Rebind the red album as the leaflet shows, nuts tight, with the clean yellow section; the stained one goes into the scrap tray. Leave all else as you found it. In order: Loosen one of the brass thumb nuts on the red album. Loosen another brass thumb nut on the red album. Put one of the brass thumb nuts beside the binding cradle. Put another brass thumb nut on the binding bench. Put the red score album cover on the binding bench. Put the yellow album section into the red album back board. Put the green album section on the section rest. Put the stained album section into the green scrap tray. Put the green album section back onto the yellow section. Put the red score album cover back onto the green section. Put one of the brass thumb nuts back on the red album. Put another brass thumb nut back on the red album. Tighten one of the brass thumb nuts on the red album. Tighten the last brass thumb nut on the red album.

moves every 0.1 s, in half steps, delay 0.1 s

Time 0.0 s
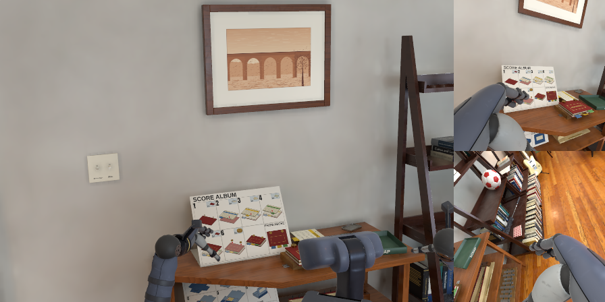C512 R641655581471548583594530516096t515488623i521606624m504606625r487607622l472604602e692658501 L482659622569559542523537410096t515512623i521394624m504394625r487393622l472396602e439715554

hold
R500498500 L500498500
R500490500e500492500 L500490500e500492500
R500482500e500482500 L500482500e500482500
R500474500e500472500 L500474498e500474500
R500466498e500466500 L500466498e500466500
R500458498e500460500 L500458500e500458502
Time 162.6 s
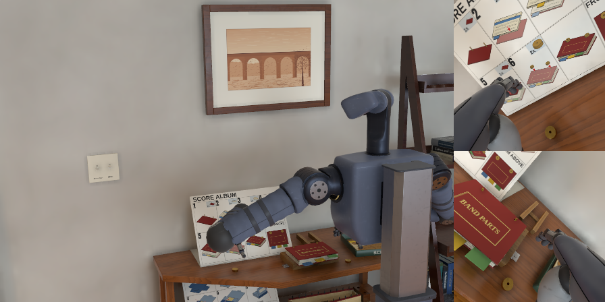C512 R617706729500600500457500591096t515469611i521625612m504626613r488625609l471621588e708670713 L500706717501600500542500409096t515533609i521373609m504372610r487372607l470377586e489650616

hold
Lt500498502i500502503m500501501r500502501
Lt500493507i501509509m500506506r500518507l500506506
Lt501486511i502515512m501513511r501565500l504542519
Lt498482511i502516510m502517512r502579474l507574502
Lt501486507i501513507m502515509r502559456l508572467
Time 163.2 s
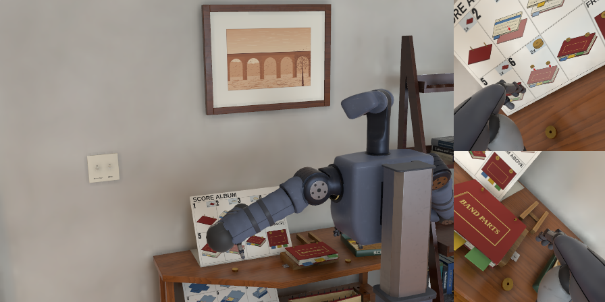C512 R617706729500600500457500591096t515469611i521625612m504626613r488625609l471621588e708670713 L500706716501600500542500409096t515520620i523387621m505384621r488436606l473423606e489650616

Lt501492503r502524464l505538455
Lt501497501l502509474
Lr501501495l500500491
Lr500500498l500499497
Lr500500498
Rt500503503i501496504m500498502r499495502 Lr500500498l500500498
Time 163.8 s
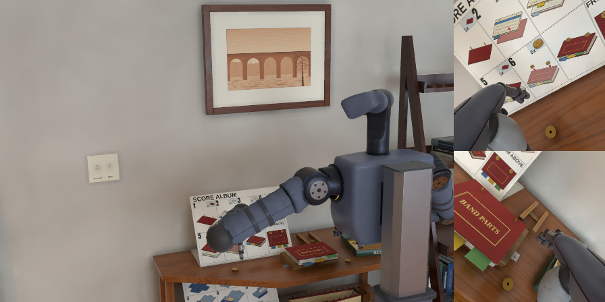C512 R617706729500600500457500591096t515469611i521625612m504626613r488625609l471621588e708670713 L500706716501600500542500409096t515512623i523394624m507393625r490460569l478460561e489650616

Rt501508507i502490509m501492506r499470507l501485512 Lr500500498
Rt501514510i502484511m502486510r501427489l504450517 Lr500500498
Rt501515508i502485508m502484510r502425461l508424493
Rt501511505i501490505r502453452l507439461
Rt499506502m500494503l504471457
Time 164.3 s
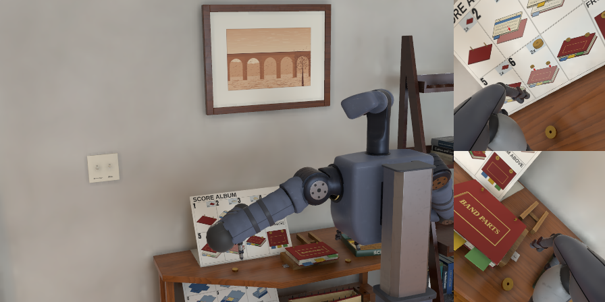C512 R617706729500600500458500591096t516484622i523608623m506610624r489545587l476553596e708670713 L500706717501600500542500409096t515512623i523394624m507393625r490460566l478461559e489650616

Rl501495478
Rr501499497
Rl501500498
Rr500500499l500501497
Rl500500498
Rl500500499
Rt500510502i500495501m500495500 Lt500490501i500508501m500505500
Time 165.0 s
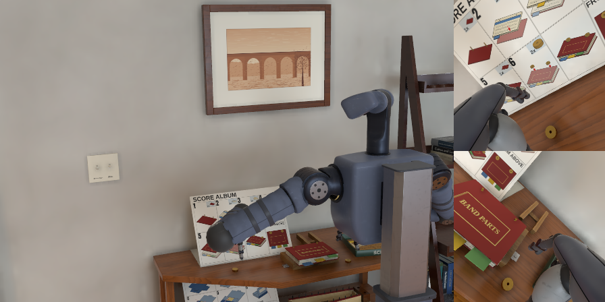C512 R617706729500600500457500591096t515488623i524604625m506607625r490540566l478539560e708670713 L500706716501600500542500409096t515512623i523394624m507393625r490460566l478461559e489650616

R500502500t500517502i500488501m500488500 L500502500t500483501i500515501m500512500
R500506500t500516501i500490500m500488500 L500506500t500484501i500514501m500512500
R500508500t500511500m500488500 L502508500t499486500i500512500m500512500
R500510500t500510500i500493499m500488500 L502510500t499486500i500512500m500512500
R502512500t500514500i500490500m500488500 L500512500t500486500i500511500m500512500
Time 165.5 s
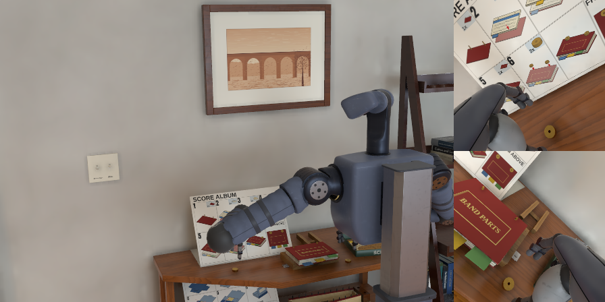C512 R617707729500600500458500591067t515508625i523590626m506589625r490540566l478539560e708671712 L500707716501600500542500409061t515489624i523415626m507411625r490460566l478461559e489651616

R502514500t500513500i500489500m500488500 L500514500t500489500i500511500m500512500
R500514500i500489500m500488500 L502514500t500498500i500505500m500512500
R500516500t500502500i500490500m500495500 L502516500t500499500i500505500m500505500
R500518500t500501500i500495500m500495500 L500518500t500499500i500503500m500505500
R502516500i500499500m500498500l500500499 L500518500t500497499m500501499r500500499
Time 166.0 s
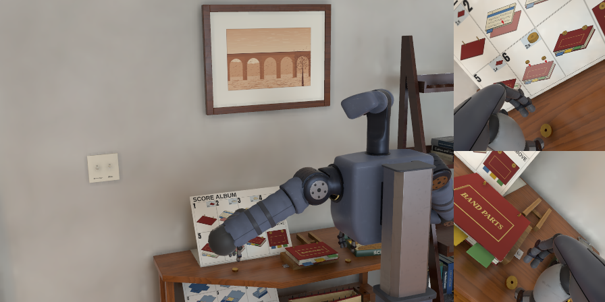C512 R617711729500600500457500591039t515520625i523574626m506575626r490540566l478539560e708672711 L500712716501600500542500409040t515481624i523426626m506425626r490460566l478461559e491654616

R502514498t500507499i500498499m500495499r500500498l500500498 L500514500t500498500m500503500
R500514500t500503499i500497499m500498499r500500499l500500499 L500512500500500502500t500497500i500503500m500502500
R500512500t500499500i500499500m501500500r500500501l501500500 L500510500t501492499i500506499m500505499r500500497l501500498
R500508500r500500501 L500508500t500501500i501500500m500501500r500500501l501500500
R502506500 L500506500m500499500r500500501
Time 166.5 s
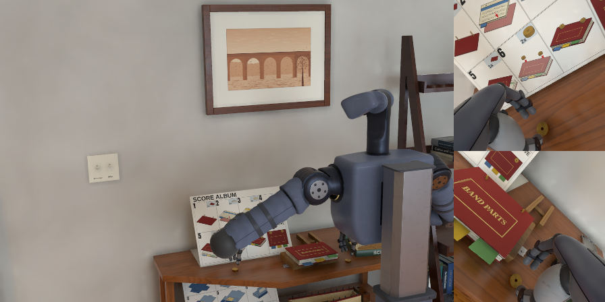C512 R617715729500600500457500591034t515523624i523572625m506572625r490540566l479539559e709672710 L500715716500600500542500409029t515474624i523431625m506430625r490460564l479461558e492656616

R500504500 L500506500i500497500
R500502500m499500500
hold
hold
R502514500t500502500 L500512500t500499500
R502528500t500506499i500497499m500498499r500500499 L500524500t501494500i500502500m500502500r500500499
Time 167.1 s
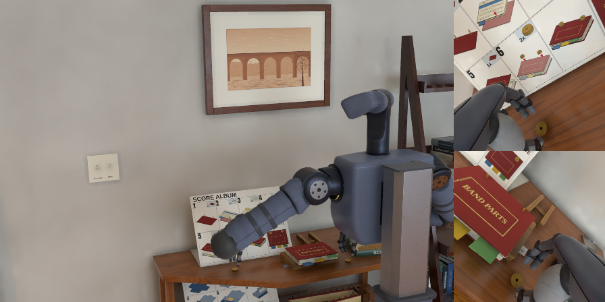C512 R617716729500600500457500591036t515521625i523573625m506572625r490540566l479539559e709672709 L500716717500600500542501409036t515479624i523428625m506428625r490460566l479461559e492656616

R500532500t500501500i500498500m500499500r500501500 L502532500t500498500i500501500m500501500r500500501
R498528498t500504499i500498500m500498500 L500530500t500496500i500502500m500502500r500500499
R500524498t500498500m500500501r500500501 L500524500t500502500i500500501m500500501r500500501
R500518500e500498500 L500518500
hold
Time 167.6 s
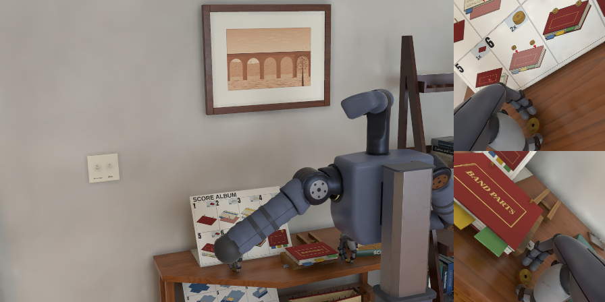C512 R617724729500600500457500590032t515524624i523570625m506571626r490540566l479539559e709674707 L500724717500600500542500409032t515476624i523429626m506429626r490460566l479461559e495661616

Ri500501500 Li500500499m500500499
L500500498
hold
Rt500503500i500496500m500495499 Lt500497500i500504500m500504500
Rt500504500m500494499 Lt500496500
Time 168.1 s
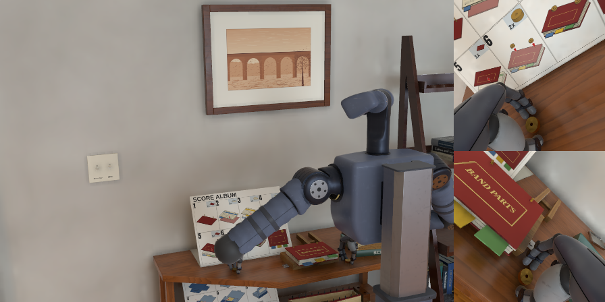C512 R617724729500600500458500591032t515523624i523570625m506570626r490540566l479539559e709674707 L500724716500600500542500409031t515477624i523430625m506430625r490460567l479461559e495661616

Ri500496500m500495500 Lm500504500
Rt500503500i500495500m500496500 Lt500497500i500504500m500505500
Rt500503500m500496500 Lt500497500i500504500
Rt500503500i500495500m500495500 Lt500497500i500504500m500505500
Rt500499500i500495500m501500500 Lt500496500i500504500m500505500
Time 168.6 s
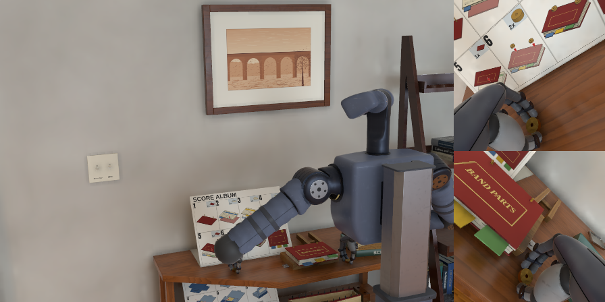C512 R617724729500600500458500591021t515528624i523564625m506563625r490540566l479539559e709674707 L500724716500600500542500409021t515472624i523436625m506436625r490460567l479461559e495660616

Ri500497500 Lt500501500i500505500m500499500
Rt500506499i500499499m500497499r500500499 Lt500498499i500501499m500501499r500500499
Rt501512497i499498498m499495498r500500497l500500498 Lt500491498i499502499m500504498r500500498l500500499
Rt500508498i500499499m500497499 Lt501488497i499502499m500506498r500500497l500500497
Rt500508498i500497499m500496498r500500497l501500497 Lt501491498m500504499r500500497
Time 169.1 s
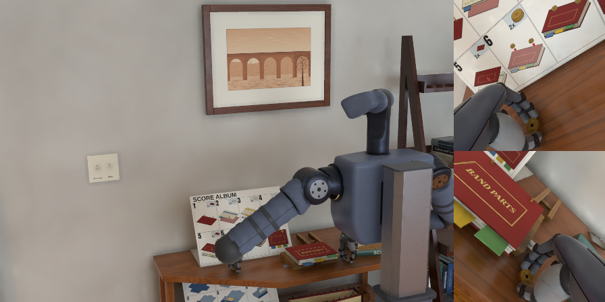C512 R617724729500600500457500591019t516529624i523562625m506563625r490540565l479539558e709674707 L500724716500600500542500409018t515471624i523438625m507438625r490460565l479461559e495660616

Rt500508498m500495498r500500497 Lt501491498i500504499m499505499r500500497l501499497
Rt500509498i499496499r500500497l501500498 Lm499505498r500500497
Rr500500497l500500498 Lr500500497l501499498
Rr500500497l500500498 Lr500500497l500500498
Rm500494498l500500498
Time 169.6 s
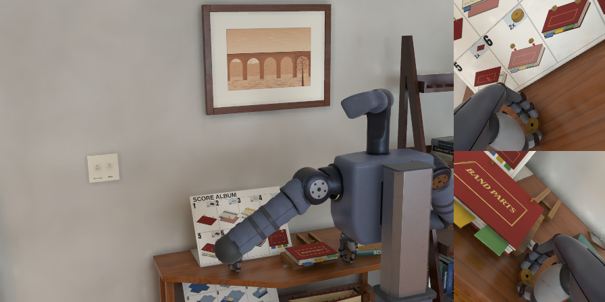C512 R617724729500600500458500591018t516529624i524562625m506563625r490540560l479539555e709674707 L500724716500600500542500409017t516471624i524438625m506438625r490460561l479460554e495660616

Rr500501497l500501498 Lt500491498r500499497l500500498
hold
hold
R500498500r499501499l500501499 L500498500i499504499r499499499l500499499
R500490500 L500492500
R502478500 L500482500
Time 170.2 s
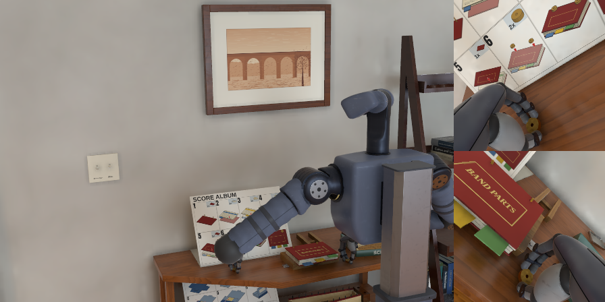C512 R617724729500600500457500591018t516529624i524562625m507563625r490541557l479540552e709674707 L500724716500600500542500409017t516471624i524438625m506438625r490459557l479460552e495660616

R502454500r500501499l500501499 L500460500r500499499l500499499
R498432502500498500500 L502440502
R491426506500488500500 L511428504
R484436511500474498500 L522426510
R477460519500450498500e510454541 L548448519498496500500
